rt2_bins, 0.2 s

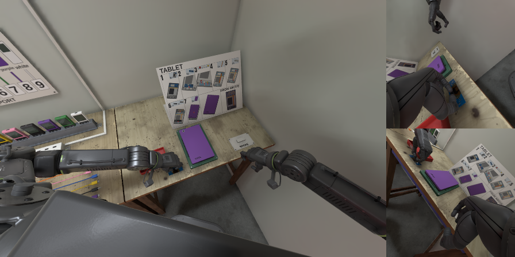R 403 -148 63, 3 4 -100, 63 78 5, 16, tips 14 19 90, 14 60 92, 6 36 63, -9 33 55, -18 33 50. L 334 148 8, 3 -3 -100, -57 82 -4, 2, tips 14 -28 90, 15 -49 93, 5 -38 53, -8 -35 47, -18 -35 43. Base. Head 13 54. Camera 123 16 641, 57 13 -81, 22 -97 0

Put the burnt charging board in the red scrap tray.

0 128 128 128 128 128 128 203 128 128 128 128 128 128 128 128 128 128 128 128 128 128 128 128 130 136 128 128 129 255 128 128 128 128 128 128 128 128 128 128 128 128 128 128 128 128 128 128 128 128
